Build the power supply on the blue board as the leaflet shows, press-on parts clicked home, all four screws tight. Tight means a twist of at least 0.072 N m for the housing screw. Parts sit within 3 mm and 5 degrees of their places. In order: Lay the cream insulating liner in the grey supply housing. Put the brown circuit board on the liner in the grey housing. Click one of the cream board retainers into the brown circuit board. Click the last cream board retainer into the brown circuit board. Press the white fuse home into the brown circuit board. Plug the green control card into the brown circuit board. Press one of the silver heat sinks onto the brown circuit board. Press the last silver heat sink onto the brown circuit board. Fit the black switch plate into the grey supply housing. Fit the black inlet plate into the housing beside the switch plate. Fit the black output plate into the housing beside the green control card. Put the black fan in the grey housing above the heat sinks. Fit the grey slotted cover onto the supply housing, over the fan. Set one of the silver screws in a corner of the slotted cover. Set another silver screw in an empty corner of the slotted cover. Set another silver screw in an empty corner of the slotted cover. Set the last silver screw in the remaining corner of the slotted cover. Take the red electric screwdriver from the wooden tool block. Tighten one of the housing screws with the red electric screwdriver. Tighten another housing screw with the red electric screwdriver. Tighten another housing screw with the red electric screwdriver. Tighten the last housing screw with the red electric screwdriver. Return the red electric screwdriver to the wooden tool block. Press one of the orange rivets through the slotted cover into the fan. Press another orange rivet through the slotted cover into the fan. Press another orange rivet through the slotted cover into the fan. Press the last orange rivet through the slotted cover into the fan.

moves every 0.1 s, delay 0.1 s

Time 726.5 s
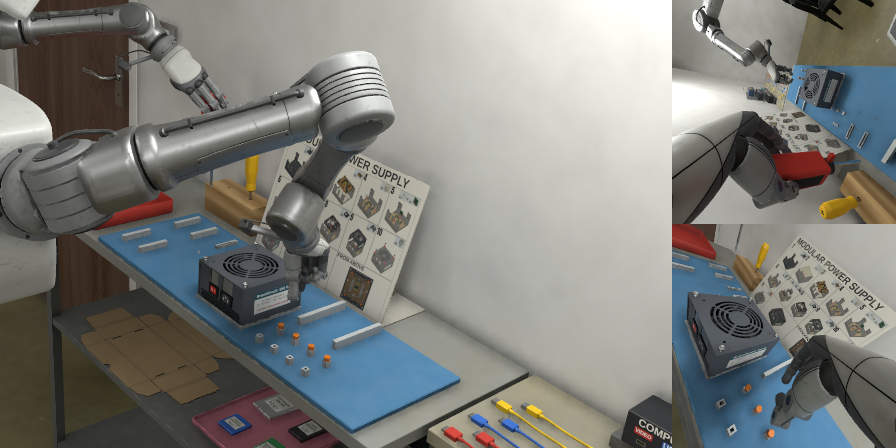C524 R500705618500600501533500594006t517535622i518567624m507547581r489544571e510588540 L444656727555577533449499586036t514478634i524425636m507425636r489426631e323621708

L527495450499512499500t503466489e527505506
L527495452499511500500t503466489r500506498e528504505
L526495456500510500500t502466489e531505505
L524496459500510500500t502466489e529505503
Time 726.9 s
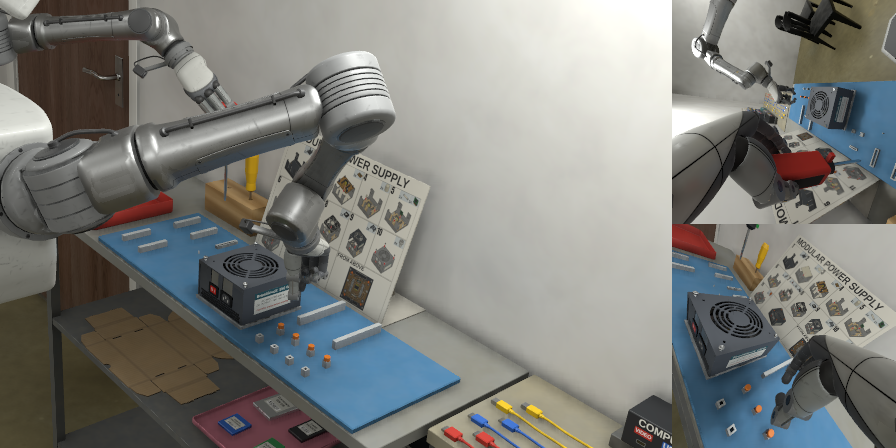C524 R500704618500600500533500594006t517535622i518567624m507547581r489544571e510588540 L455654707560577523464500593036t514478634i524425636m506425636r489426631e332623709

L523495460500510499500t502466489r500505499e531504503
L522495461500510500500t502466489e533504502
L523495461500509500500t502466489e534504501
L522496462500509500500t502466489e534504500
